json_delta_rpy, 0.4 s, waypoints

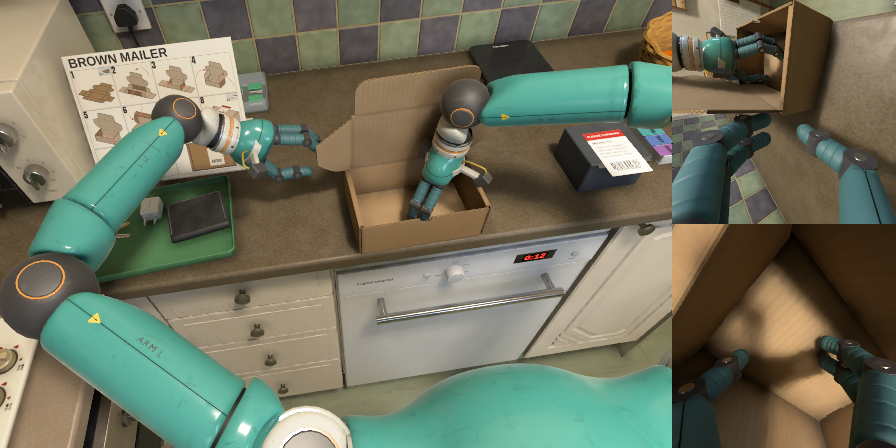R 516 -39 965, 6 10 -99, -75 66 2, 74, tips 0 -46 146, 12 45 147, -12 45 147. L 562 175 1067, 8 -80 -59, -6 59 -81, 26, tips 0 22 146, 12 -21 147, -12 -21 147. Base. Camera -15 184 1617, 62 -5 -79, -14 -99 -5

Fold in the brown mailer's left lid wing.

{"right": {"position": {"x": 0.1, "y": -0.3, "z": -14.1}, "rotation": {"roll": -0.3, "pitch": -0.1, "yaw": -0.2}, "grip": 0.59, "thumb": {"thumb_x": 0.0, "thumb_y": 0.3, "thumb_z": 0.7}, "index": {"index_x": 0.0, "index_y": 3.7, "index_z": 1.4}, "middle": {"middle_x": 0.0, "middle_y": 0.0, "middle_z": 0.1}}, "left": {"position": {"x": -45.0, "y": -44.9, "z": -5.8}, "rotation": {"roll": 1.1, "pitch": 0.1, "yaw": 5.0}, "thumb": {"thumb_x": 0.0, "thumb_y": 0.0, "thumb_z": 0.1}, "index": {"index_x": 0.0, "index_y": 0.2, "index_z": -0.1}, "middle": {"middle_x": 0.0, "middle_y": 0.9, "middle_z": -0.2}}}
